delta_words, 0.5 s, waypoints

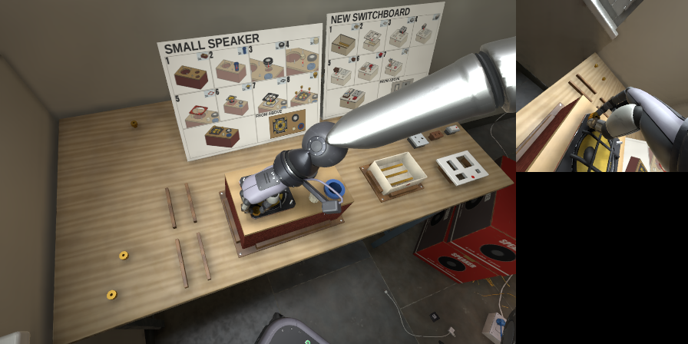R 41 488 209, 0 100 0, -97 0 -23, 4, tips 16 28 104, 13 51 104, 5 38 52, -8 36 46. Base. Camera 630, 8 85 52, 100 -9 0

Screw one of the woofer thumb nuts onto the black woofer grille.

R right 0 cw 4 close 4t506540475i509465477m500500501r500500500 B500500500
